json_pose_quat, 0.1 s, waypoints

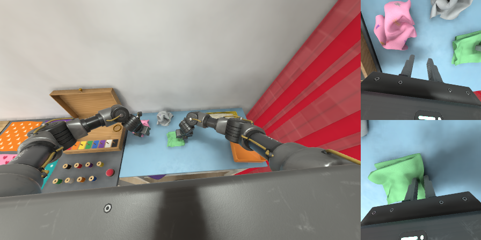R 496 -53 15, 13 10 -99, 8 -99 -9, 17. L 506 198 110, 21 -9 -97, -36 -93 1, 33. Base. Head -5 57. Camera 119 -6 839, 54 -5 -84, -9 -100 0
{"right": {"position": [0.496, -0.053, 0.015], "rotation": [0.048, -0.996, -0.038, -0.067], "gripper": 0.017}, "left": {"position": [0.506, 0.198, 0.110], "rotation": [0.024, 0.977, -0.180, 0.110], "gripper": 0.033}, "base": [0.000, 0.000, 0.000], "head": [-0.086, 0.995]}

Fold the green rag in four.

{"right": {"position": [0.496, -0.051, 0.014], "rotation": [0.048, -0.996, -0.034, -0.072], "gripper": 0.016}, "left": {"position": [0.505, 0.197, 0.111], "rotation": [0.024, 0.976, -0.184, 0.110]}, "head": [-0.083, 0.996]}
